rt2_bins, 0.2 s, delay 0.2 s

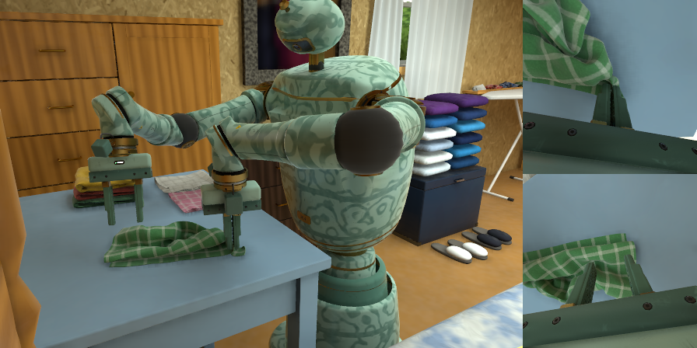R 629 51 902, 8 27 -96, 96 -29 -1, 41. L 446 143 841, 0 1 -100, -96 29 0, 3. Base. Camera 748 785 1204, -48 -83 -30, -86 50 -1

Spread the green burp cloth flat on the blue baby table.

0 131 141 121 128 128 126 160 128 128 128 128 128 128 246 128 128 128
